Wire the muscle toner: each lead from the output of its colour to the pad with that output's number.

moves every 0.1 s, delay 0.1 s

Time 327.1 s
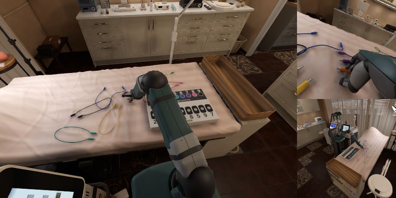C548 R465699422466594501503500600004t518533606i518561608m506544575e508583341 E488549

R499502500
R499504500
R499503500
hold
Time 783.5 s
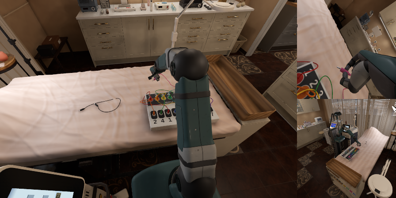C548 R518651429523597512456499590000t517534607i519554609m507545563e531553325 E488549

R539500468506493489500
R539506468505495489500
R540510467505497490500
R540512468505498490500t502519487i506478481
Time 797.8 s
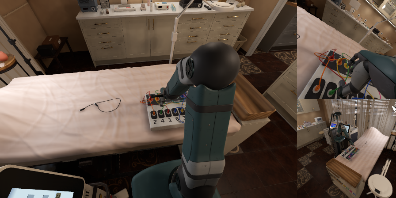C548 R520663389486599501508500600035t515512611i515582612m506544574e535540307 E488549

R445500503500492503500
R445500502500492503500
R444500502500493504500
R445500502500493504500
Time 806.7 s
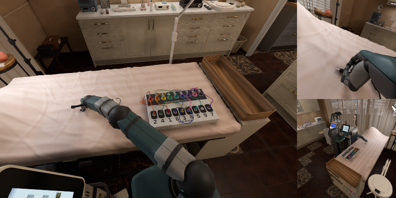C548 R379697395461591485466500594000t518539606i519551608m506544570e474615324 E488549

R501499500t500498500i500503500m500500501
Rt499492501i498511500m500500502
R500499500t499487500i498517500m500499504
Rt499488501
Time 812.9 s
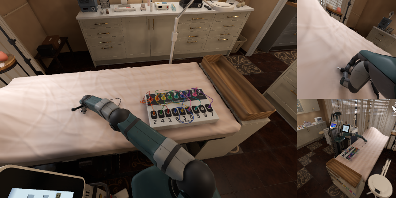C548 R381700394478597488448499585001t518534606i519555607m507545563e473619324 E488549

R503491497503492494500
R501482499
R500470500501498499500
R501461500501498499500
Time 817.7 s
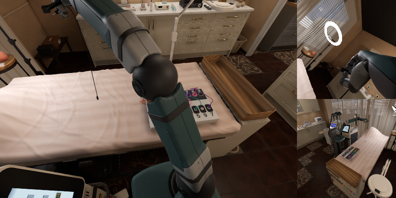C548 R415542408461580545448440561001t518534606i519555608m507545563e508546305 E488549

R533499522500506499500
R532499521500506500500
R533499521500506500500
R534499521500506500500
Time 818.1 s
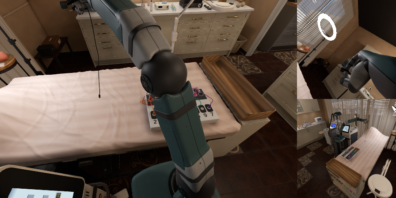C548 R427542416465581548453441565001t518534606i519555608m507545563e511545306 E488549

R533500521500506500500
R532500521500506500500
R533500521500506500500
R534501521500506500500
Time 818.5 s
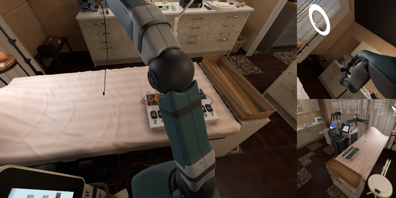C548 R441542425469581551459441569001t518534606i519555608m507545563e515545308 E488549

R533501521500506500500
R533500521500506499500
R533500521500506499500
R533500520500506500500
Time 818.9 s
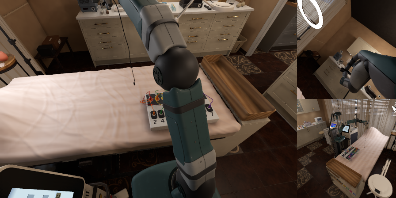C548 R457542435475581553466441573001t518534606i519555608m507545563e519546312 E488549

R533500520500506500500
R533501521500506500500
R533500521501506500500
R532500520501506500500
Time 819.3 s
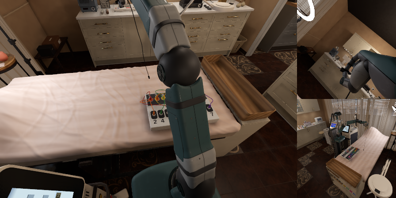C548 R469542442479581555472441576001t518534606i519555608m507545563e521548316 E488549

R529499517500505500500
R523499514500504500500
R514500509
R507499504
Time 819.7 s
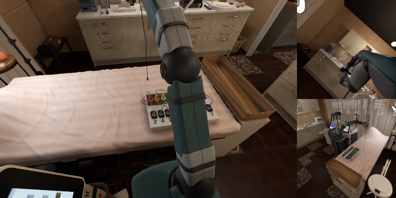C548 R481542450483581556478441578001t518534606i519555608m507545563e523551321 E488549

R503499501500501499500
hold
R501500501500500500500
hold
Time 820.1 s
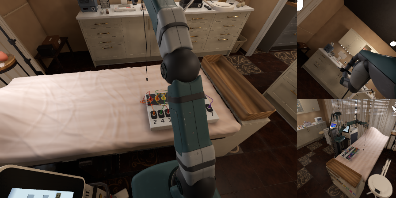C548 R483542451484581557478441578001t518534606i519555608m507545563e523552322 E488549

hold
hold
hold
hold
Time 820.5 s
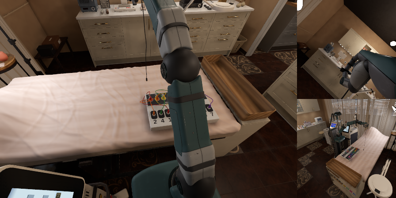C548 R483542451484581557478441578001t518534606i519555608m507545563e523552322 E488549

hold
hold
hold
hold
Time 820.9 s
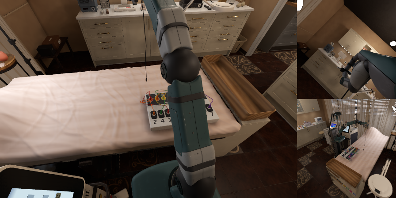C548 R483542451484581557478441578001t518534606i519555608m507545563e523552322 E488549

hold
hold
hold
hold
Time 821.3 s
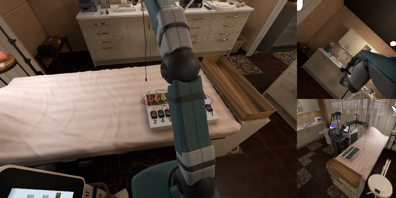C548 R483542451484581557478441578001t518534606i519555608m507545563e523552322 E488549

hold
hold
hold
hold
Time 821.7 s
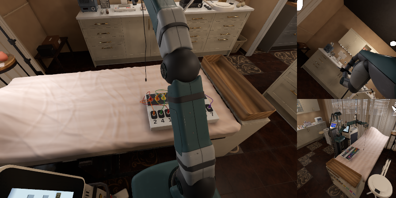C548 R483542451484581557478441578001t518534606i519555608m507545563e523552322 E488549

hold
hold
R501508501498500498500
R502518502495500496500
R504529504492500495500
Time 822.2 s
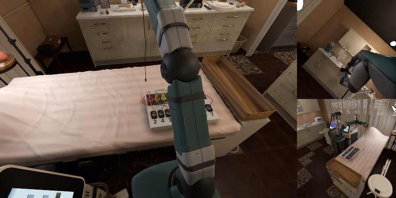C548 R483543451485582556477442578001t518534606i519555608m507545563e523552322 E488549

R509536506491500493500
R520538507491500491500
R531535508492501491500
R539533508492502491500
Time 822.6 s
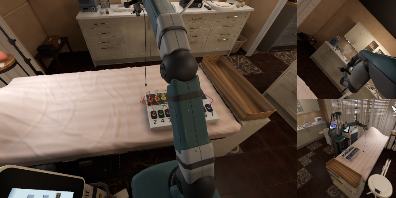C548 R489560454495590544471457585001t518534606i519555608m507545563e525555327 E488549

R543531508493502490500
R543530508493501490500
R543531508493501490500
R541533508494500491500t501512494i502489494
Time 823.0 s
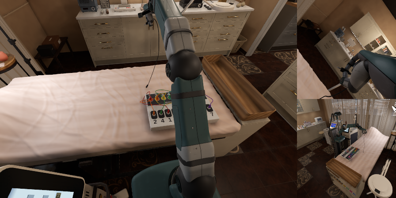C548 R508574457509594534468470590001t518534606i519555608m507545563e530559331 E488549

R539536508494499491500t501511494
R537538507495498490500i501490494
R535541507496497490500
R533542506496497491500
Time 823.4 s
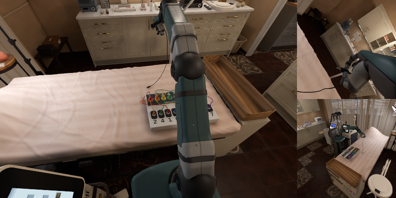C548 R522587459520594527463481591001t517534606i521555608m507545563e533562334 E488549

R531543505496496491500
R530544505497496491500
R531544504498496491500
R532542501499496491500
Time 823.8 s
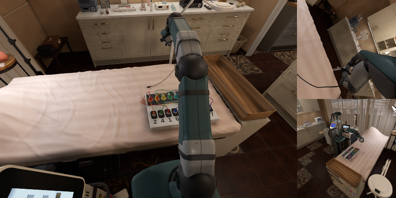C548 R536606462531592524456492590001t518534606i519555608m507545563e537565336 E488549

R535540499500497491500
R537538496500498492500
R540536493501499493500
R541533491502500494500
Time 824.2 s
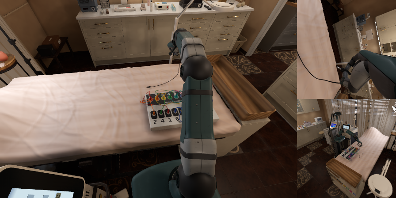C548 R551624462541588525451498587001t518534606i519555608m507545563e542566337 E488549

R542530488502501494500
R544529487502502494500
R544528486503502494500
R544528485503503494500
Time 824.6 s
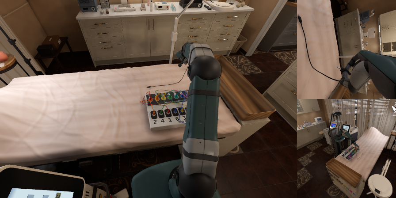C548 R570637457549583527452500588001t518534606i519555608m507545563e548565336 E488549

R544527485502503495500
R545528485502503495500
R545529485503503494500
R543529483503503494500
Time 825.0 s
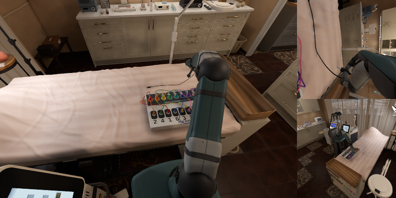C548 R589649451557577528456500590001t518534606i519555608m507545563e555566336 E488549

R540529480503503494500
R535528474503503493500
R528527468503502493500
R518524467502501494500
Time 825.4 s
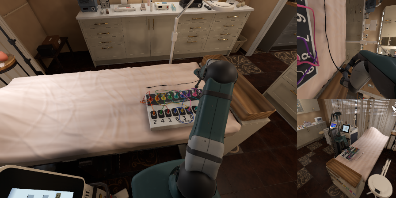C548 R606662442565570529460500592001t518534606i519555608m507545563e562569335 E488549

R509522471501500495500
R504520481501500497500
R502517491
R501511497
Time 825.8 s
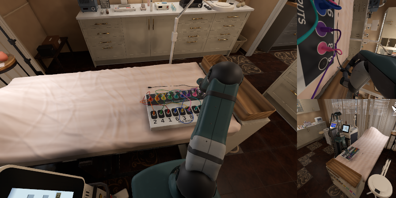C548 R611671431570565530461500592001t518534606i519555608m507545563e565569335 E488549

hold
R500500500500500500500
hold
R500501500
R500505498499501502500
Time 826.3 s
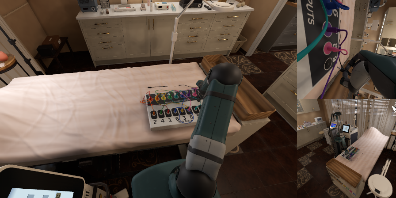C548 R611674430570564530461500592001t518534606i519555608m507545563e566571335 E488549

R499510496498502504500
R499512496498503505500
R499512497499503504500
R501510500499502503500
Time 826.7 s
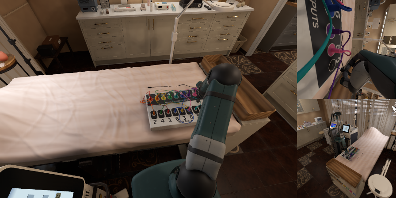C548 R610678429568568527463500593001t518534606i519555608m507545563e566572336 E488549

R502508502
R502506503
R502505503
R501503502t501512494i502489494
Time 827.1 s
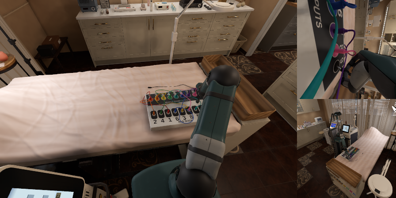C548 R611682429566571525465500594001t518535606i519555608m507545563e567575337 E488549

Rt502514492i503486492
R500502500t503516491i503484490
Rt503518489i502483488
Rt502515492i503486491m500501499
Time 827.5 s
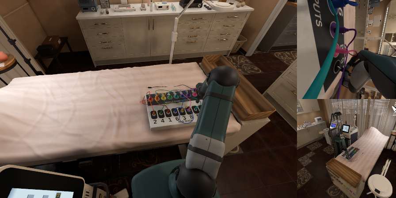C548 R611682430566571525465500594000t517535606i519555608m507545563e567575338 E488549

Rt502514492
Rt502513493i503487492
Rt502510495i502490494
hold
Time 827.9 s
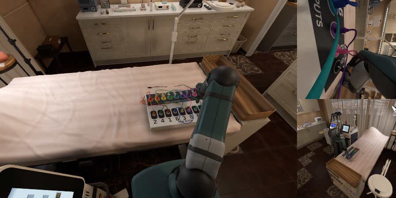C548 R611682430566571525465500594001t517535606i519555608m507546562e567575338 E488549

hold
R500502500t502509496i502491495
Rt501507497i501493496
R498501499t501506498m500499500
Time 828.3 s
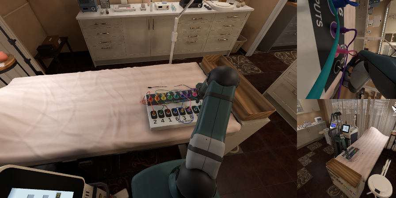C548 R611683430566571525465500594001t517535606i519555608m507546562e567576338 E488549

R496500498t501505498i501494497
R495499497500499500500
R495499497
R495499497
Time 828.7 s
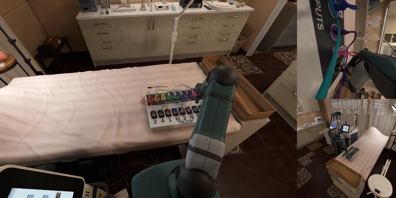C548 R610682429566570525464500593001t517534606i519556608m507545562e567575338 E488549

R494499497
R494500496500499500500
R495500496
R496500498
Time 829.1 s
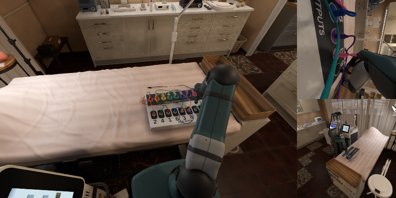C548 R607682428566570526463500593001t517534607i519556609m507545562e565573337 E488549

Rt501505498i501494497m500500501
hold
hold
R500501499t501510495i502489494m500500502
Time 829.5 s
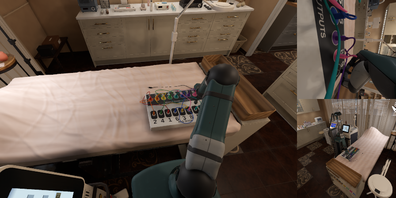C548 R607682427566571526463500593001t517534607i519556609m507545563e565573337 E488549

R500502499t502518489i504483488
R500503500t503524484i505477482
R500504500m500500499
R500505499
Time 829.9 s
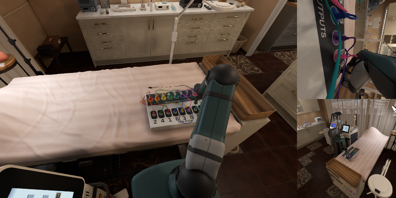C548 R607682428566570526463500593001t517534607i518556609m507545564e565573337 E488549

R500506499
R500506499
hold
hold
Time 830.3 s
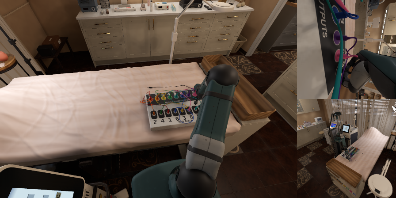C548 R607683428566570526463499593000t517535606i519556609m507545563e566574338 E488549

hold
R500504500
hold
hold
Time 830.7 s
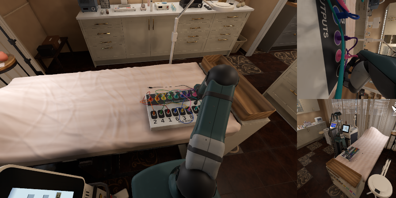C548 R607683428566570526463499593000t517535606i519556609m507545563e566574338 E488549

hold
hold
R501502500t504521487i505479484
R501500500t502512494i502489491m500499504
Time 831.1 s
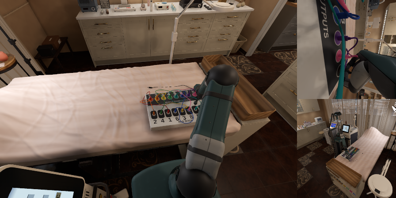C548 R607683428566570526463500593000t517535606i519556609m507545563e566574338 E488549

Rt501500499i500503497m500500506
R501499500t500495501i499508499m500498508
R501497500499503504500t500493501i496509499m499499508
R501494501497506509500t500493502i496508500m499500508
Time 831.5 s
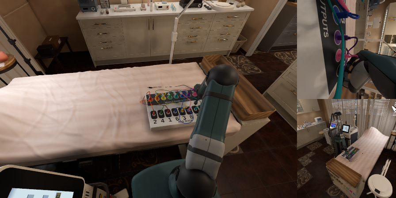C548 R607683427565571526464500593004t517533606i519561607m507543570e566574337 E488549

R502493501496508512500t500498500i498502500m499502506
R503492501496510514500i500499500m500502505
R503492501496511514500
R503493501497512514500t500501499
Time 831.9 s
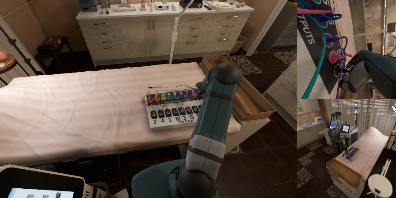C548 R607681427554583514476499597010t517529607i517565608m506543576e566572336 E488549

R502495501498512514500i500499500m500501501
R502496501498513513500
R502498500499513513500
R501499500500514513500m500500499
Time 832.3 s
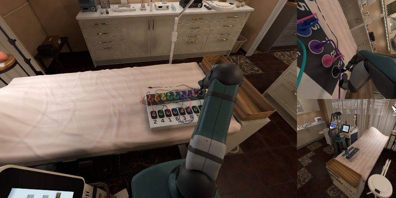C548 R607679426538593503494500600010t517530606i518564608m506544577e567571335 E488549

R500499500500514512500
R500499500501513511500m500500498
R501499500502514511500
R501499499502514511500
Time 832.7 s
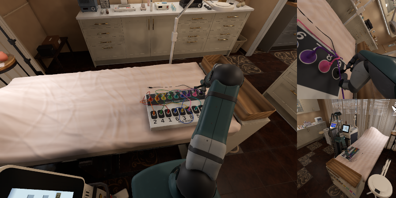C548 R607679426521598497515499599009t517530606i518564608m506544575e568572335 E488549

R500499499502514510500m500499499
R500499500503514510500
R500499500503512508500
R501500500502509506500
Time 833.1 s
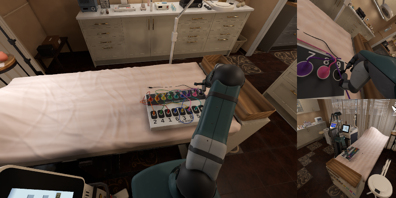C548 R606679426504600498536500593009t517530606i518564608m506543574e568572335 E488549

R501500500501505503500
R500500500501502501500
hold
hold
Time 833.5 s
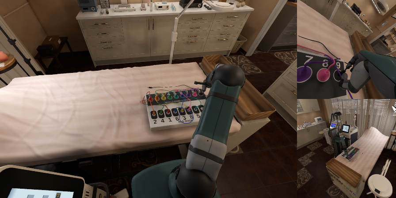C548 R606679426500600500542500591009t517530606i518564608m506543574e569572335 E488549

hold
hold
R500500499
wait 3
Rt500505500i500495500
R500500501499500500500
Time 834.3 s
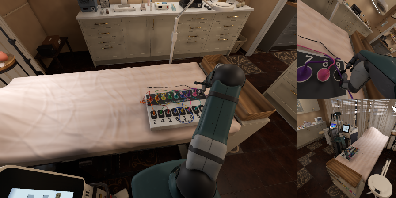C548 R606679426500600500542500591009t517530606i518564608m506543574e569572335 E488549

hold
Ri500495500
Rt500501500i500495500
R499501499t500497500
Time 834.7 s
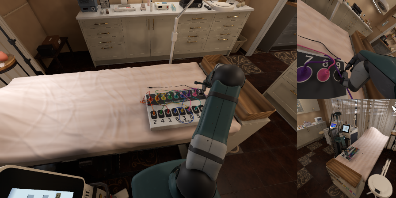C548 R606679426500600500541500591000t517535606i518557608m506543574e569572335 E488549

R500502500i501495500
R500503500i501495500
R500504500500500500500i501495499
R500504499i500495498
